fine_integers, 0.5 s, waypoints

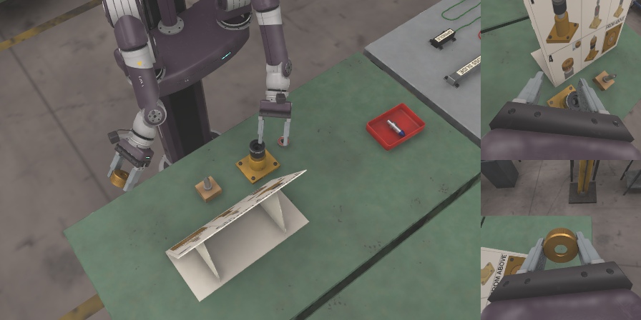R 335 -469 241, 9 -73 -67, -99 -13 1, 58. L 496 -32 183, 50 -56 -66, -75 -67 0, 66. Base. Camera 1102 -610 1379, -44 32 -84, 65 76 -5
33488,-46867,24113,18575,-16211,8175,5779,49599,-3206,18276,23599,-10546,10707,6602,0,0,0

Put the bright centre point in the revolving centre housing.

33505,-46868,24145,18581,-16211,8176,4781,42613,-21727,13547,20297,-14048,9718,6602,0,4,-1
